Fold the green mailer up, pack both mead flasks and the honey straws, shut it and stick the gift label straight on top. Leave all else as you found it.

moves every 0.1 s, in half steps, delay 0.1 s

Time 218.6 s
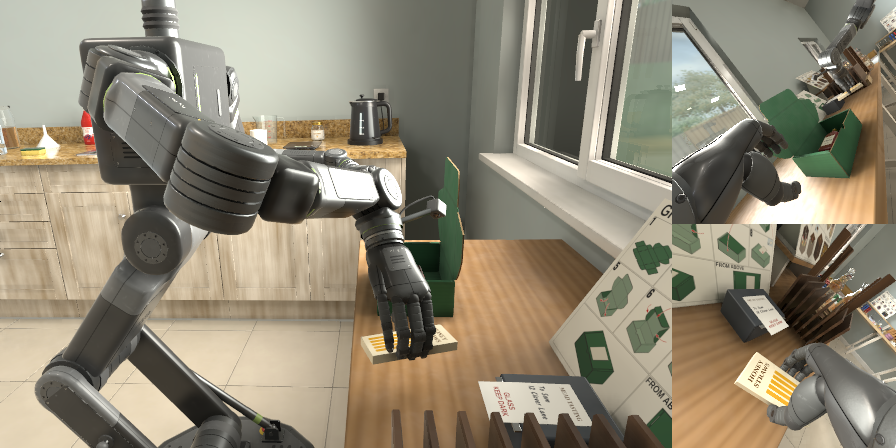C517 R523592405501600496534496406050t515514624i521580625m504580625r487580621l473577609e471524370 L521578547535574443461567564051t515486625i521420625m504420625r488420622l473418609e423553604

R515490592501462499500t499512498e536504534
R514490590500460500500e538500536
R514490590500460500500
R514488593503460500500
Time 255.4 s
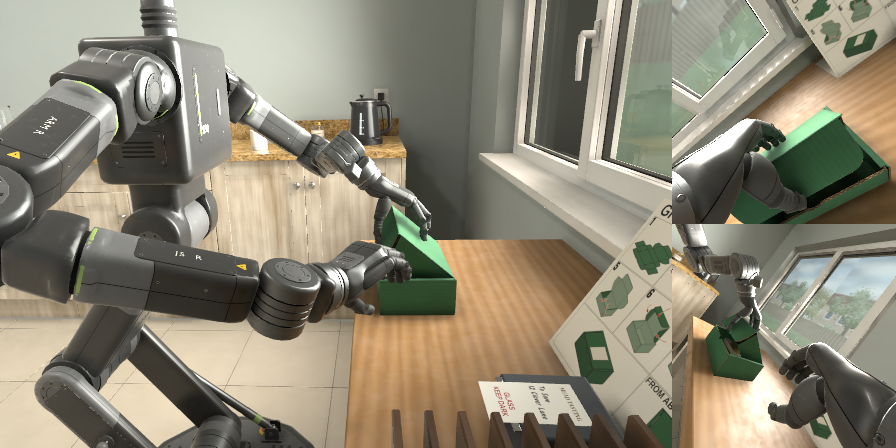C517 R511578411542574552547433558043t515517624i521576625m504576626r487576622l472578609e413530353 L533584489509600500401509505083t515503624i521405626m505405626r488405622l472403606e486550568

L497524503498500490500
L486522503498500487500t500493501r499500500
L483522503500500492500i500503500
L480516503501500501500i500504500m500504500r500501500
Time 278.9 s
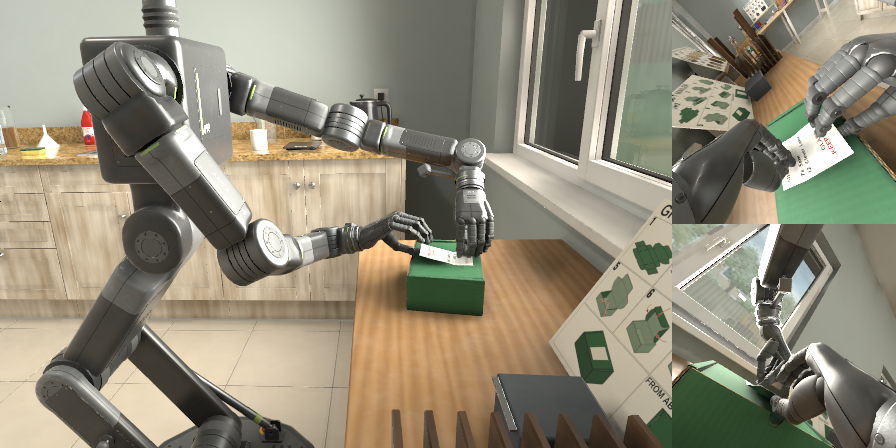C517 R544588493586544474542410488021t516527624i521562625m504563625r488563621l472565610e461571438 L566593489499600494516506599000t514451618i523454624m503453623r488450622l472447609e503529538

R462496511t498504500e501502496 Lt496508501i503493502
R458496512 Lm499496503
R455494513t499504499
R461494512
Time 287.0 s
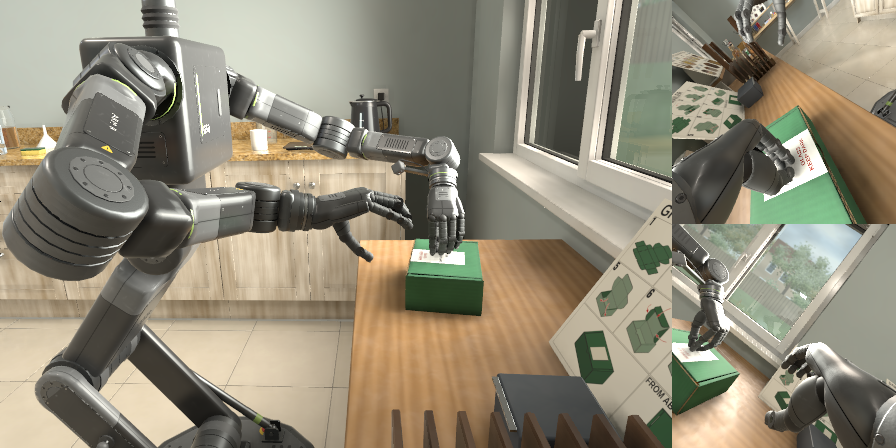C517 R517565435566574513573433514067t515506625i521588625m504588625r487589622l473590609e437529354 L551592492499600495515505599000t514465624i522450626m504449625r488450622l472447609e497537562

L499518501t501495501
L499512501t500494500
L497500500t500495499i500501499e502494504
L491488497t502480492i499509496m501505498
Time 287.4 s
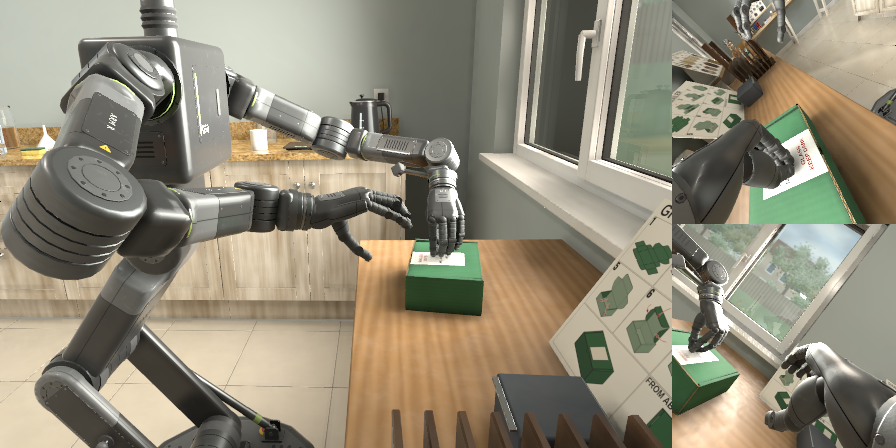C517 R517565436566574513573433514067t515506625i521588625m504588625r487589622l473590609e437529354 L551593492499600495515505599000t514461625i521450626m504449625r488450622l472447609e497537561

L476482494t504470485i498515492m501508496
L460484490t503477490i499512495m501506498
L450496489t502488496i498508497m500503499
L456508488t501501500i497500500m500501500
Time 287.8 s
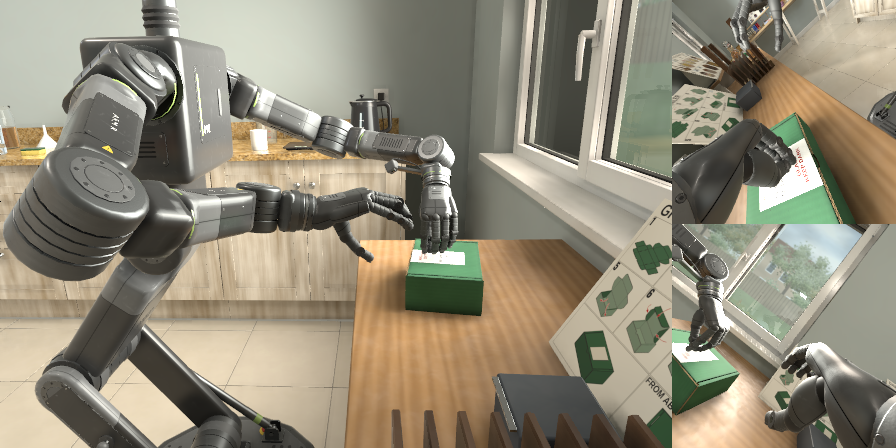C517 R517565435566574513573433514067t515506625i521588625m504588625r487589622l473590609e437529354 L545591490499600495515505599000t514453622i523451625m504450625r488450622l472447609e495538566

L474522495t501504501i498500500m500500499
L490526499t501503500
L499520501i500501500m500499500
L499510501t502490496i499506498m500503500
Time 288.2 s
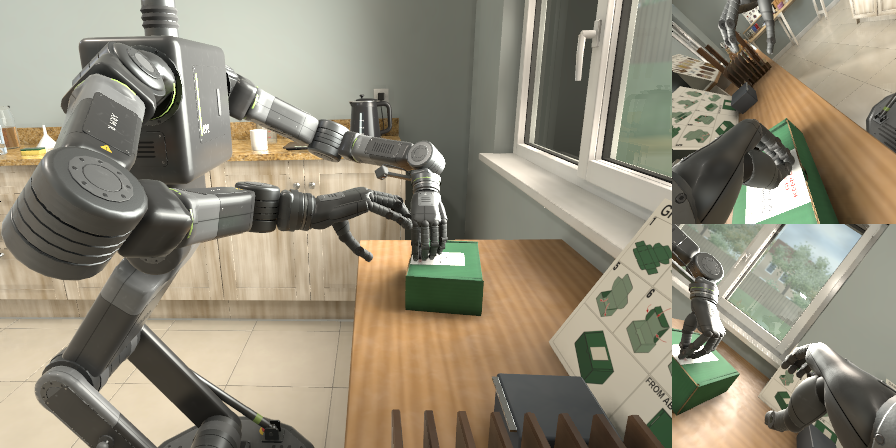C517 R517565435566574513573433514067t515506625i521588625m504588625r487589622l473590609e437529354 L541594488499600494515506599000t513457623i522450625m504450624r488450622l472447609e493540567

L500494503t504475487i498514493m500507497
L500482508t507463477i497521488m501511494
R501498501 L508476527i498522488
L511482544t509466479
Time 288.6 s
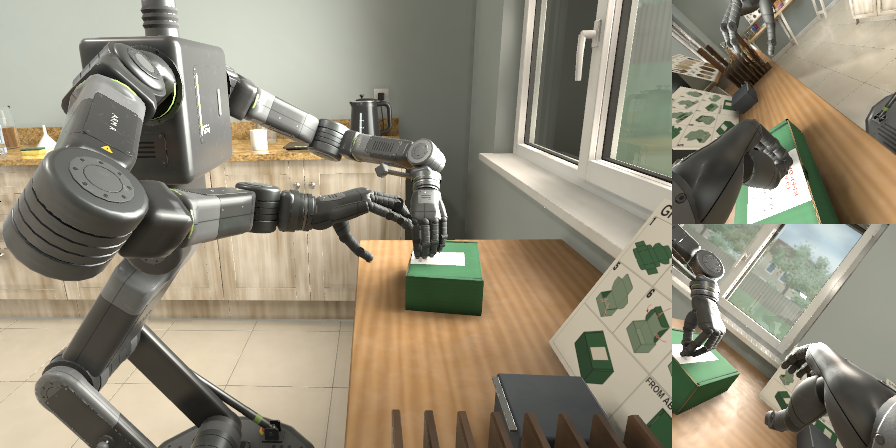C517 R517565435566574513573433514067t515506625i521588625m504588625r487589622l473590609e437529354 L542592489499600495515505599000t512453621i519451625m504450625r488450622l472447609e493539568

L513496553
L510510548e494494521
L505522530t508468479
L502524510t507469479i498520489m499512493
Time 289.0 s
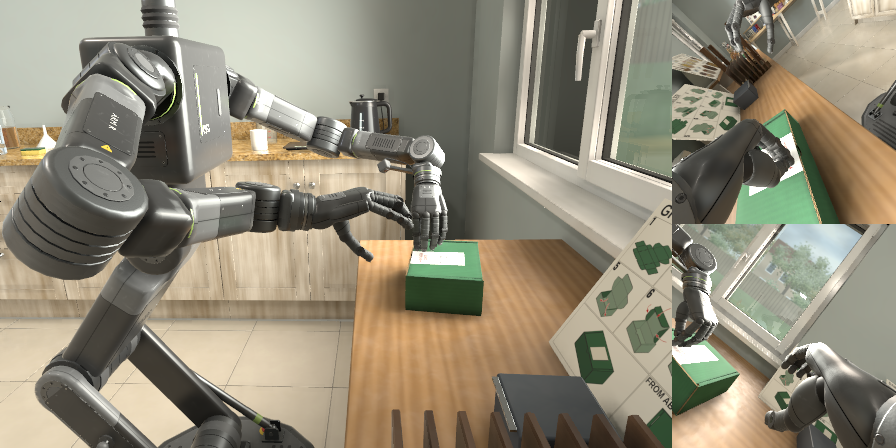C517 R517565436566574513573433514067t515506625i521588625m504588625r487589622l473590609e437529354 L544592499499600495515505599000t513451621i521452625m506448626r488450622l472447609e492538572

L500520500t505476485i499516492m498510495
Lt504484490i500511495m499506497
Lt503492495i502506498m501503500
Lt502500499i502501500m501500501
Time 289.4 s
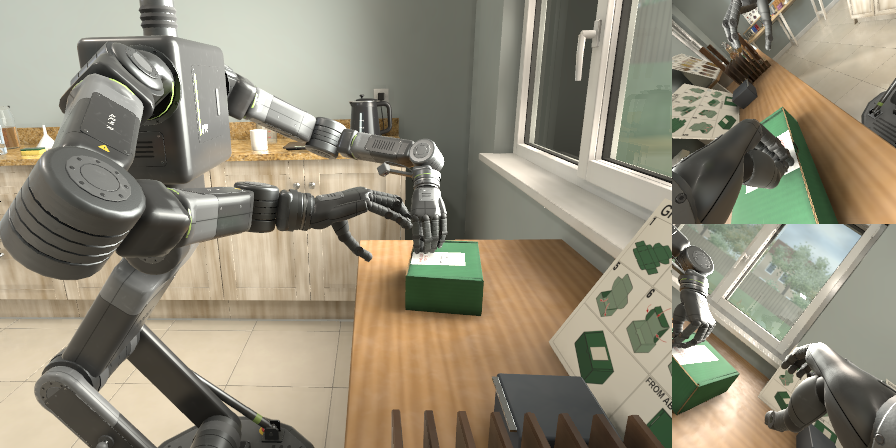C517 R516565435566574513573433514067t515506625i521588625m504588625r487589622l473590609e437529354 L544594499500600494515506599000t514449619i525455623m503451624r488450622l472447609e492538572

Lt499509502i498494502m500498502
Li499495502
Lt499507502
Lt499507502i501496501m500498502
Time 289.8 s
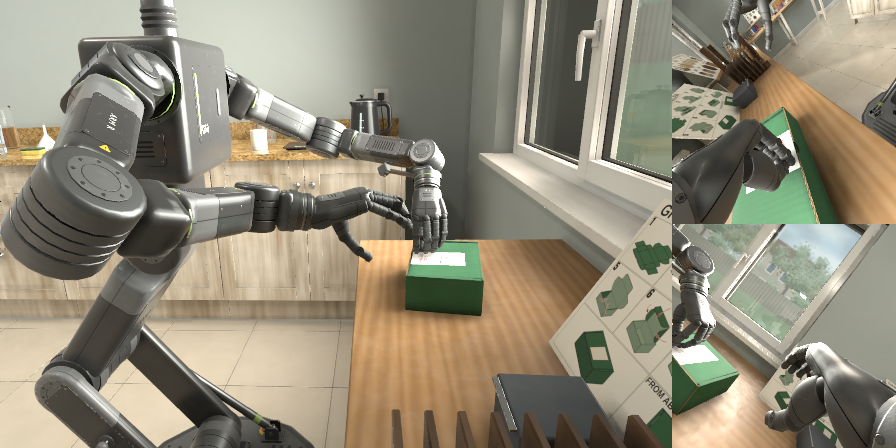C517 R517565435566574513573433514067t515506625i521588625m504588625r487589622l473590609e437529354 L544594499499600494515506599000t513452619i523453625m503450624r488450622l472447609e492538572

hold
R504500501 Lt498507501i502496501
hold
Li502495502
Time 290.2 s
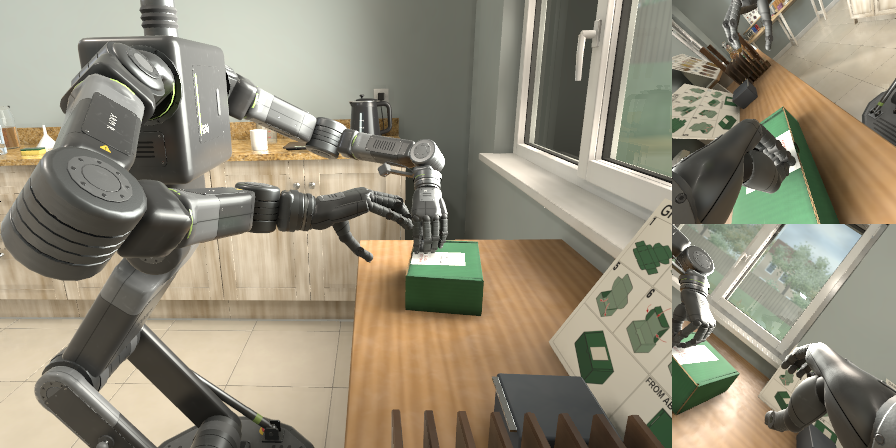C517 R517565435566574513573433514067t515506625i521588625m504588625r487589622l473590609e437529354 L544594499500600494516506599000t513454619i523453625m503451624r488450622l472447609e492538572

Lm499497503
Lt497506502i502494502
Li503494502
L500508506t497511502i503489503m498492503r499495501l499496501
L499498504t496524503i504479504m498479505r499484501l498486502
L499486504t497534502i503467504m498470505r500474501l500475501
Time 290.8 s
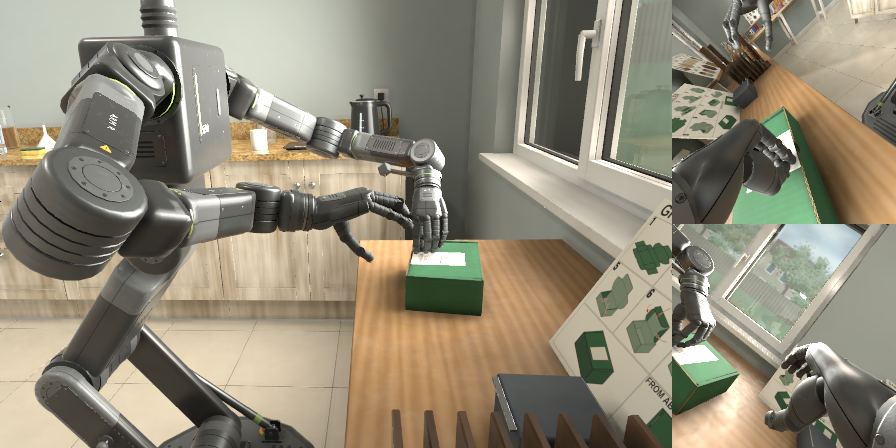C517 R517565435566574513573433514067t515506625i521588625m504588625r487589622l473590609e437529354 L544593499499600494515506599000t512459620i525449626m503450625r487447622l472445610e492538572

L499474501t500528501i501472502m500470502r500473499l500475499
R500498500 L500454506t502517500i500480499m502481498
L502434516t502506501i497490499l501491498
L508432541t502501501i498492498
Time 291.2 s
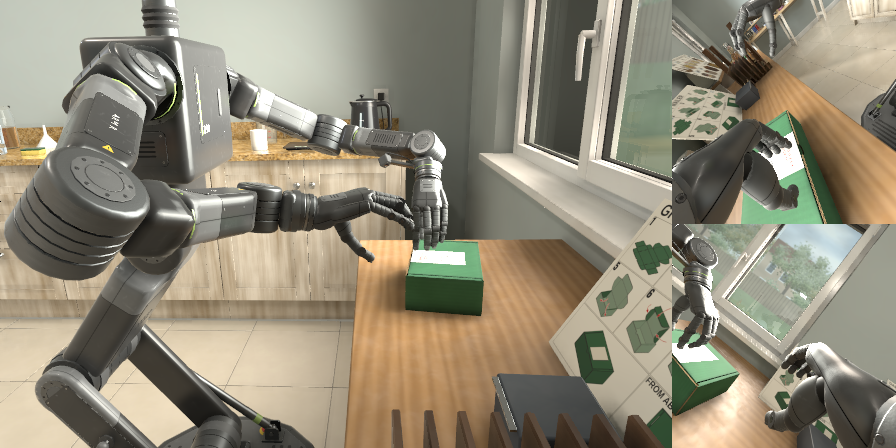C517 R518565435566574513573433514067t515506625i521588625m504588625r487589622l473590609e437529354 L545585501499600495515505599057t512491622i526421629m503417626r487418622l472418610e492535575

L515444572t501499501i497493497m501500499
L519456593t501499501
L522460598t501499501i498497498e490468543
L522462598t501499501i499502498
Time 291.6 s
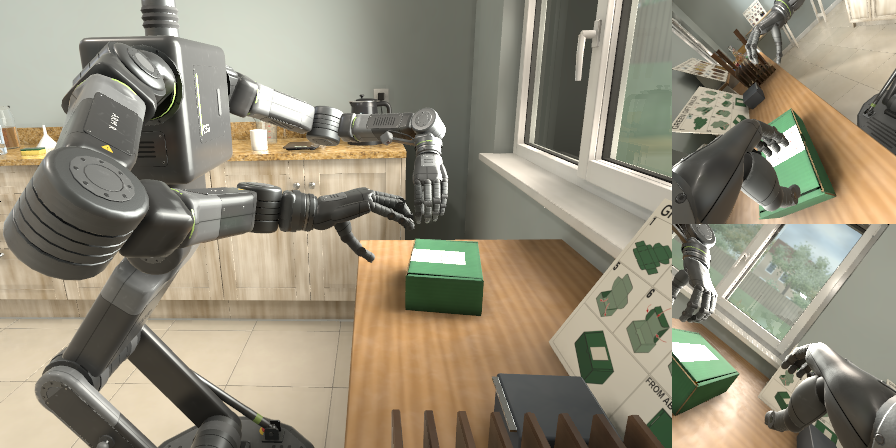C517 R517565435566574513573433514067t515506625i521588625m504588625r487589622l473590609e437529354 L548576515499600495515505599059t513490623i523415627m504417625r487417621l473416609e491531581

L522462598i499503499
L521460597t501499500
L522460596t501499501i499501499m500501500
L516472570
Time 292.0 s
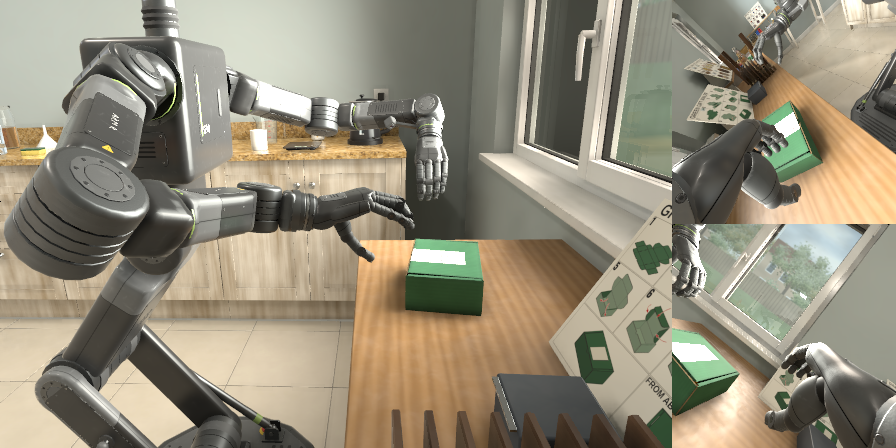C517 R517565435566574513573433514067t515506625i521588625m504588625r487589622l473590609e437529354 L552568535499600494515506599057t514489624i522418626m504417625r487417621l473416609e489525588

L505488530
hold
L499498499
hold
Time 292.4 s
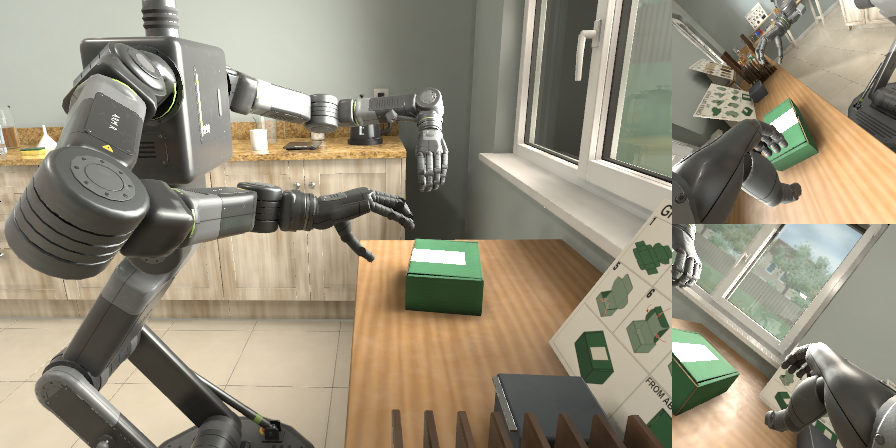C517 R517565435566574513573433514067t515506625i521588625m504588625r487589622l473590609e437529354 L553566542499600494515506599055t514489625i521418625m504418625r487417621l473416609e488523589

hold
hold
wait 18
L492518462t501497500i500504500m500504500r500504500l500505500
L484538424t501492500i500510500m500510500r500510500l500510500
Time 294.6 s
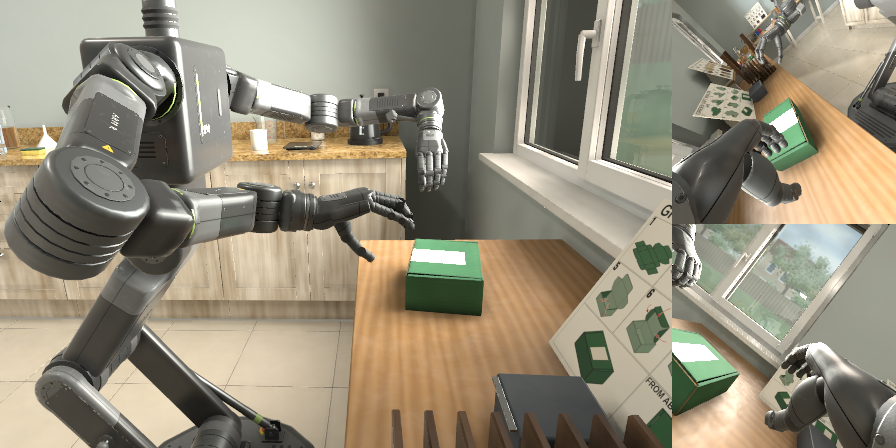C517 R517565435566574513573433514067t515506625i521588625m504588625r487589622l473590609e437529354 L553566542499600495515505599055t514489625i521418625m504418625r487417621l473416609e488523589

L479550403t500489500i500512500m500512500r500512500l500512500e506526476
L481548407t500489500i500505500m500505500r500506500l500505500
L481548410t500496500i500505500m500505500r500505500l500504500
L482552417i500501500m500501500
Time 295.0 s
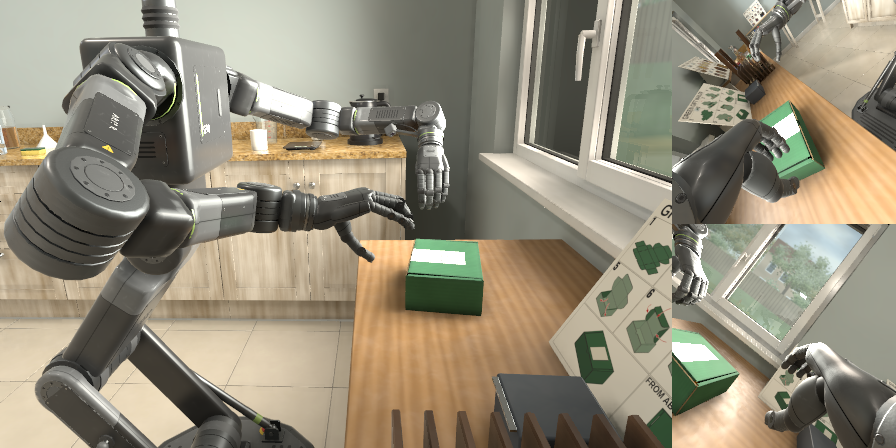C517 R517565435566574513573433514067t515506625i521588625m504588625r487589622l473590609e437529354 L551575525499600495515505599035t515479625i521429625m504429626r487428621l473427609e490528584

L487556441t500494498i500505499m500504499
L491560466t500498500i500501500m500501500
L495548487t500493498i500503499m500502499
L497534497t501489497i500505499m500503499
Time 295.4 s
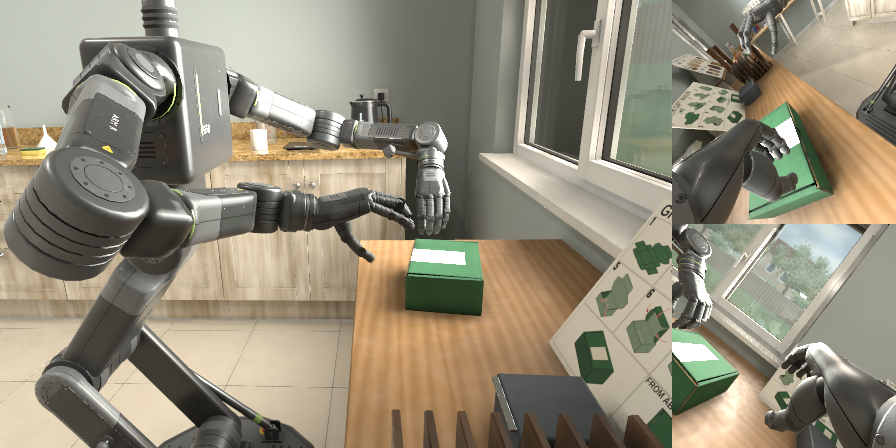C517 R517565435566574513573433514067t515506625i521588625m504588625r487589622l473590609e437529354 L548587511499600495515505599027t515474624i521432625m504432625r487431622l473429609e491534578

L499522501t500501500i500499500m500499500
L499520501m500499501
L499518501
L499518501t499506501
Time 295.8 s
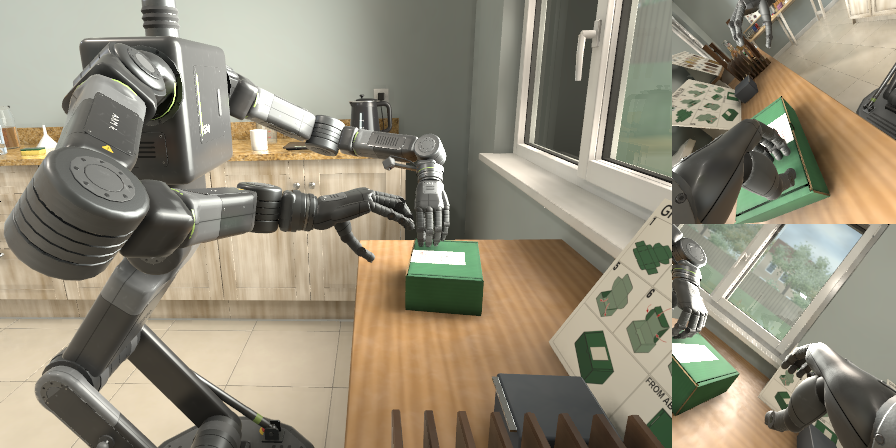C517 R517565435566574513573433514067t515506625i521588625m504588625r487589622l473590609e437529354 L548593511499600495515505599024t515471623i521433625m504432625r487431622l473429609e491537576

L497516503
Lt499505502
Lt499506502
Lt499506502
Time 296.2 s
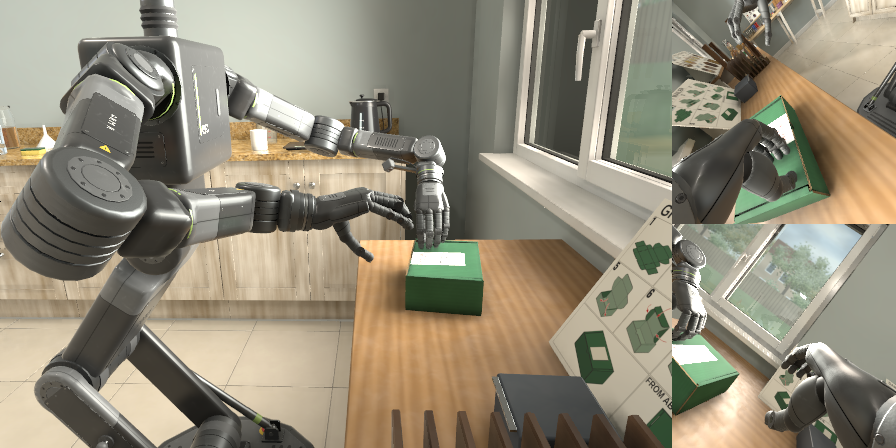C517 R517565435566574513573433514067t515506625i521588625m504588625r487589622l473590609e437529354 L548593510500600495515505599027t516473624i521431625m504431626r487431622l473429609e491537575

hold
L499514504t498507502
L497512506
L497510506t498507501
L499508507t498508501
L500504506
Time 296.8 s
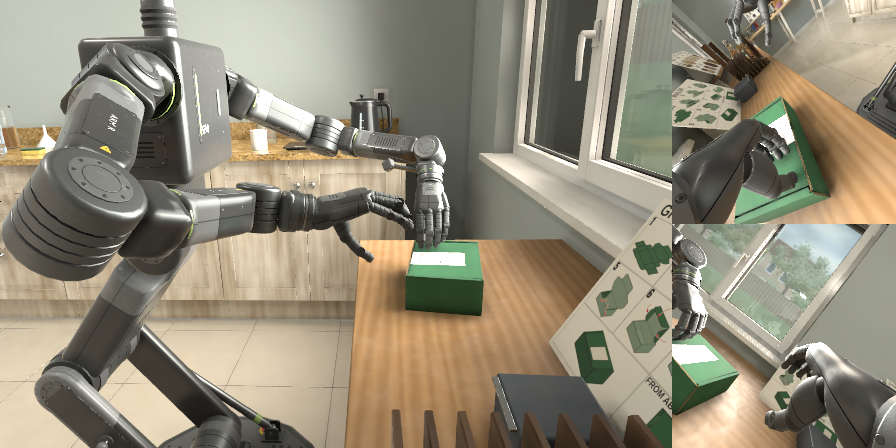C517 R517565435566574513573433514067t515506625i521588625m504588625r487589622l473590609e437529354 L548593510499600495515505599027t515473625i521431625m504431626r487431622l473429609e491537576

L500500506
L500496506
L500490506t499506500e502490507
L499482504
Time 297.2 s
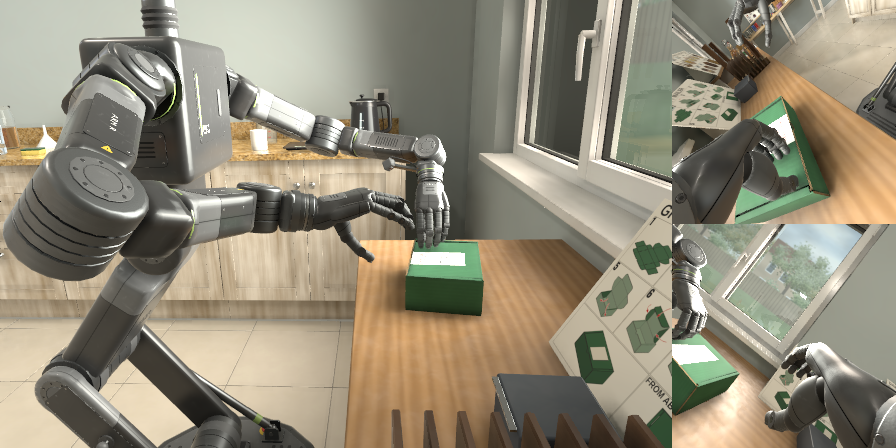C517 R517565435566574513573433514067t515506625i521588625m504588625r487589622l473590609e437529354 L548593511499600495515505599033t514479626i521431625m504431626r487431622l473429609e491537576

L499474501t501497499
L497460503t501495499
L500442508
L504434528t501497500
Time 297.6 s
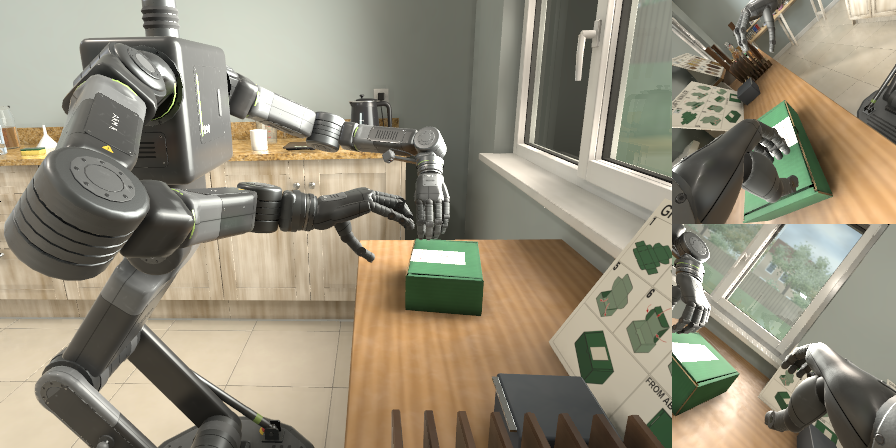C517 R517565435566574513573433514067t515506625i521588625m504588625r487589622l473590609e437529354 L548586511499600495515505599031t514477625i521431625m504431626r487431622l473429609e491535578

L510438559
L515444583
L518448594
L518450597e491464533
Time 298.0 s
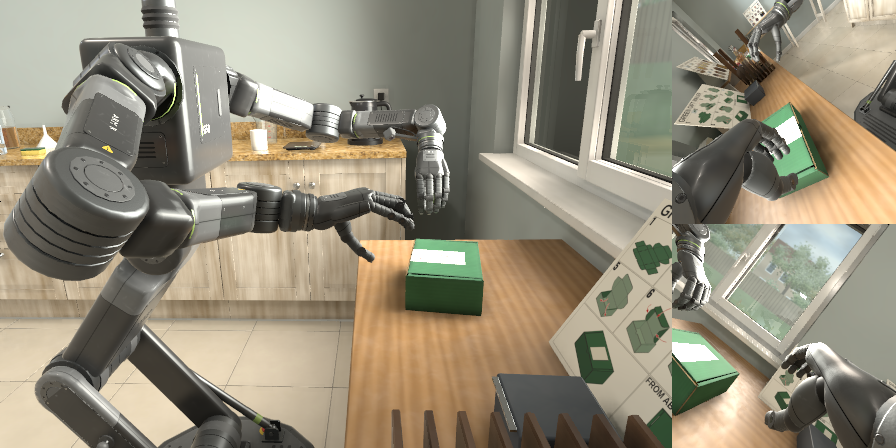C517 R517565435566574513573433514067t515506625i521588625m504588625r487589622l473590609e437529354 L550574524499600495515505599029t515475625i521431625m504431626r487431622l473429609e490529584

L518450600
L512462577
L505480538
L500494508
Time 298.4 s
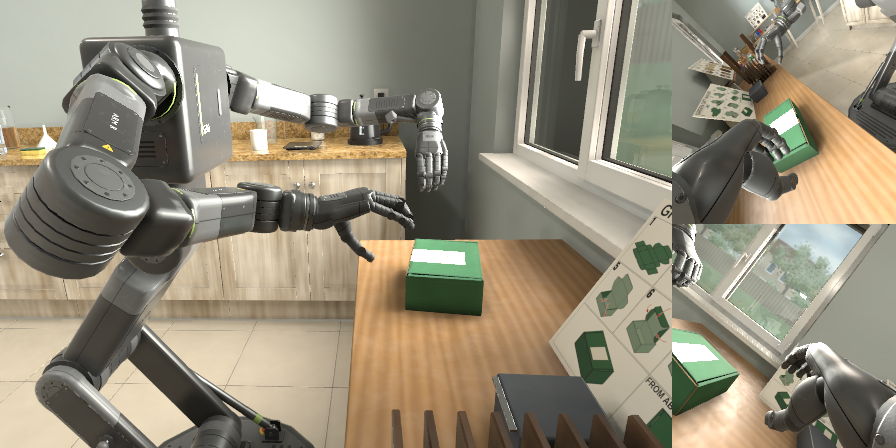C517 R517565436566574513573433514067t515506625i521588625m504588625r487589622l473590609e437529354 L553566542499600494515506599029t515475625i521431625m504431626r487431622l473429609e488523590

hold
hold
hold
hold
L499498499
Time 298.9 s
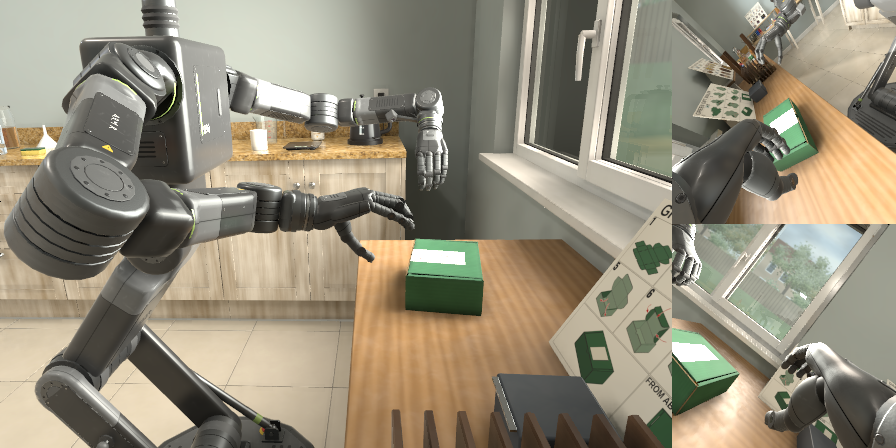C517 R517565436566574513573433514067t515506625i521588625m504588625r487589622l473590609e437529354 L553566542499600495515505599029t515475625i521431625m504431626r487431622l473429609e488523590

hold
hold
L499498499
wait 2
L489494512t500502500i500497501m500497500r500497500l500497500
L479490525t500508500i500492501m500492500r500492500l500492500
L475488535t500513500i500487501m500486500r500487500l500489500
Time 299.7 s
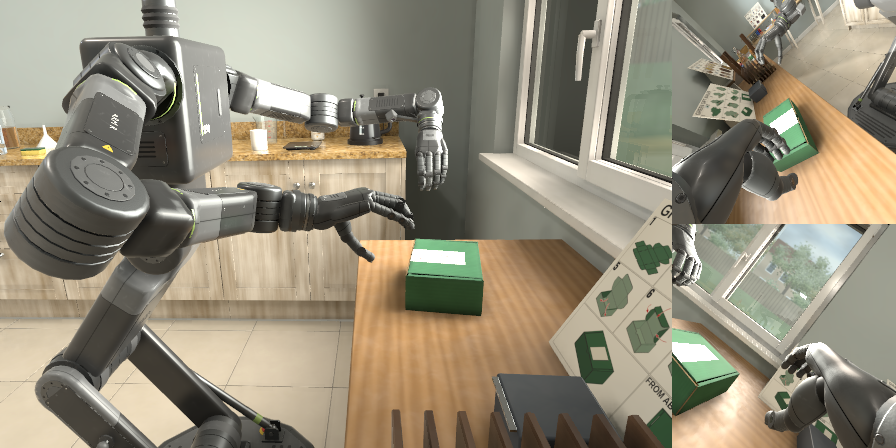C517 R518565435566574513573433514067t515506625i521588625m504588625r487589622l473590609e437529354 L553565542499600495515505599030t515476625i521431625m504431626r487430622l473428609e488523590

L474490533t500517500i500484500m500483500r501485500l500484500
L474490533t500515500i500486500m500486500r500486500l500487499
L475490532i500491499r500491500
L477488530l500498499
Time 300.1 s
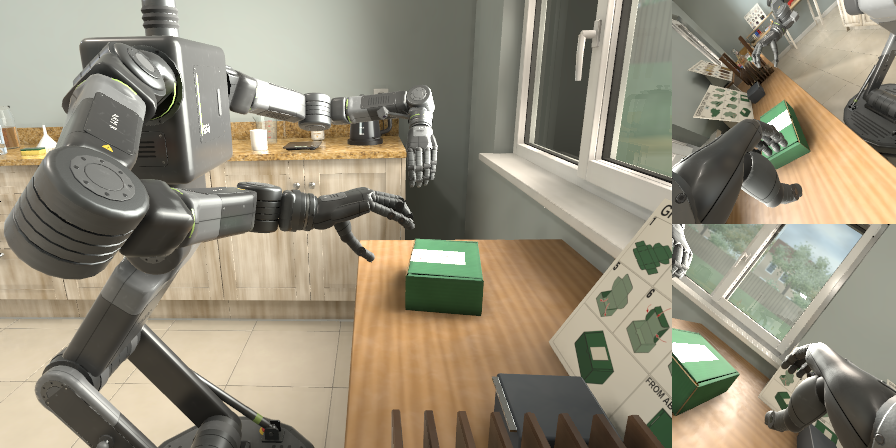C517 R517565436566574513573433514067t515506625i521588625m504588625r487589622l473590609e437529354 L547563550499600495515505599067t515494625i521412626m504412626r487412622l473410609e481522598

L478490529
L485494519
hold
hold
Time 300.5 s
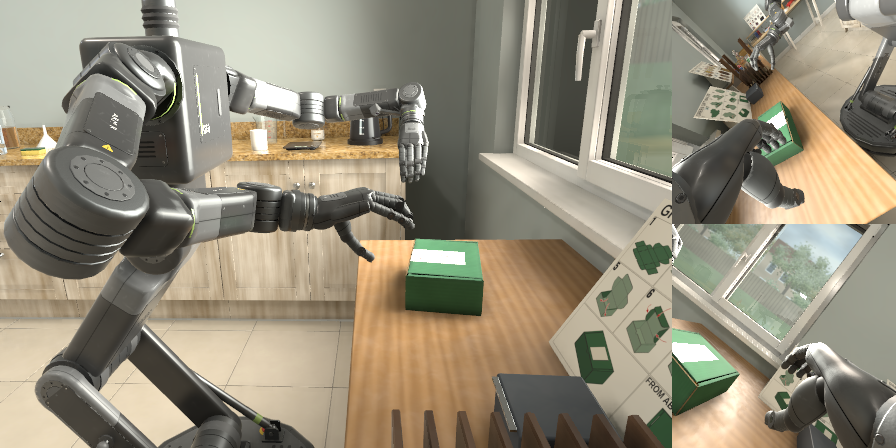C517 R517565436566574513573433514067t515506625i521588625m504588625r487589622l473590609e437529354 L543562554499600495515505599072t515497625i521410625m504410626r487410622l473412609e478521601

Ll499496499
hold
hold
hold
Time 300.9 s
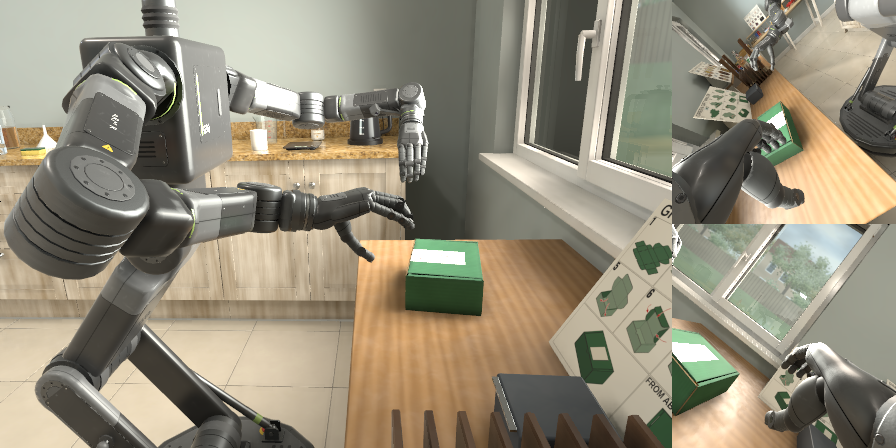C517 R517565435566574513573433514067t515506625i521588625m504588625r487589622l473590609e437529354 L543562554499600495515505599072t515497625i521410625m504410626r487410622l473409608e478521601

hold
hold
hold
hold
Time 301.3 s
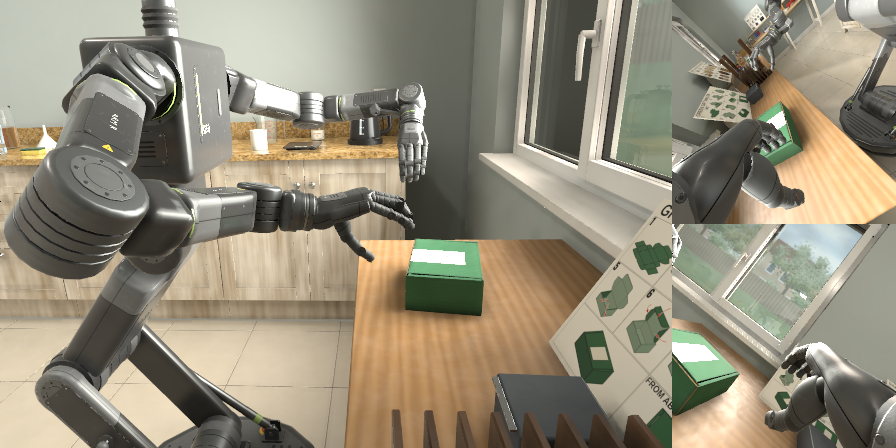C517 R517565436566574513573433514067t515506625i521588625m504588625r487589622l473590609e437529354 L543562554499600495515505599072t515497625i521410625m504410626r487410622l472408608e478521601

hold
hold
hold
hold
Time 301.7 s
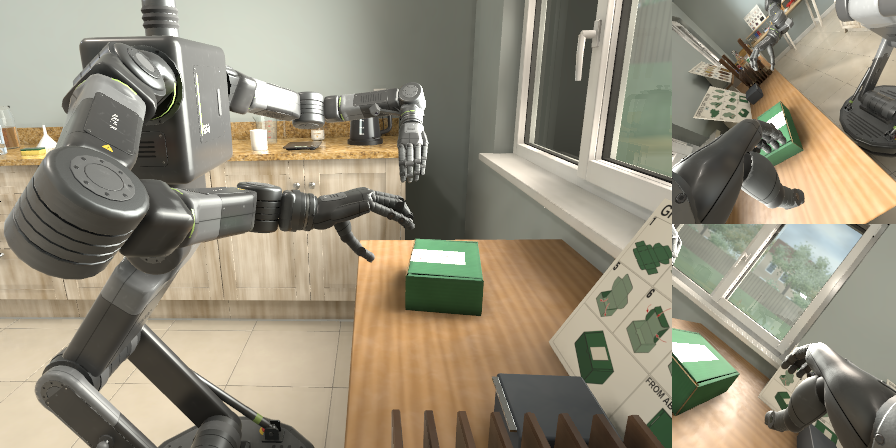C517 R517565436566574513573433514067t515506625i521588625m504588625r487589622l473590609e437529354 L543562554499600495515505599072t515497625i521410625m504410626r487410622l472408608e478521601

done
